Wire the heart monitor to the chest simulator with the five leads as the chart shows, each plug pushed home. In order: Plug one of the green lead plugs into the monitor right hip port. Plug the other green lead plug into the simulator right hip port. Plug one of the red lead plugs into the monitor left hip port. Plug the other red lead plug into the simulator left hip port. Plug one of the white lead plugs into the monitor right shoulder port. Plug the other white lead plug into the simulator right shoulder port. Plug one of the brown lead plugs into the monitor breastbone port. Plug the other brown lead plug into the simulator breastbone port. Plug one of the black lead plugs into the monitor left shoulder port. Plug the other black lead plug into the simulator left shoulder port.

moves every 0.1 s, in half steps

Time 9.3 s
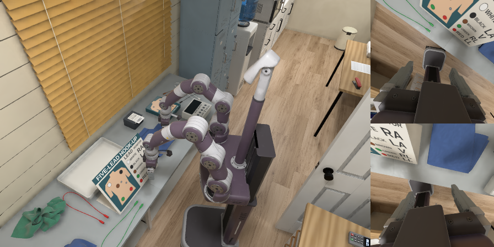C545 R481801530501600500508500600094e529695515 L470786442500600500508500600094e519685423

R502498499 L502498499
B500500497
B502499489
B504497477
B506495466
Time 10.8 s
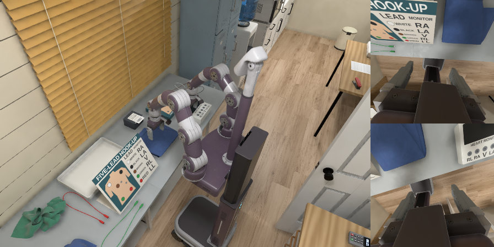C545 R526801580501600499560500580094e556695541 L469786512500600500560500580094e501685467

B511490429
B510491435
B509493444
B507494453
B505495463
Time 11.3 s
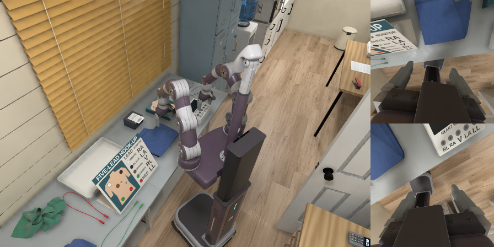C545 R549801592500600499576500565094e571695548 L479786538500600500575500566094e501685488

B504497473
B503499485
hold
hold
hold
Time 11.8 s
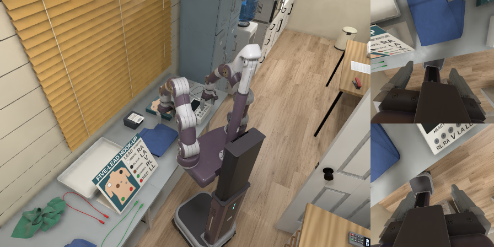C545 R553801593501600499578500562094e575695548 L481786541500600500578500563094e501685493

hold
hold
hold
hold
hold
E507499
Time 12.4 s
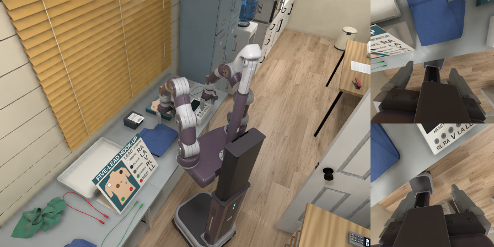C545 R553801593501600499578500562094e574695548 L481786541500600500578500563094e501685493

E530496
E560492
E585488
E591487
E574490
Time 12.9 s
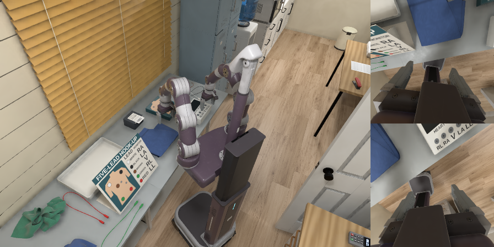C545 R553801593501600499578500562094e574695548 L481786541500600500578500563094e501685493

hold
hold
hold
hold
hold
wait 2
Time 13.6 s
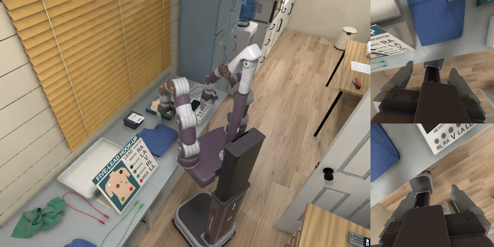C545 R553801593501600499578500562094e574695548 L481786541500600500578500563094e501685493

R507472498502504501500 L497476485500496500460
R522446497502510501500 L492460468498492499460
R557442497504522501500e532460469 L484476436498484496460e503492477
R588454499507534501500e541454471 L475508406495474493484e492488458
R608460499509544502500e543456468 L471534389495466491500e493498477
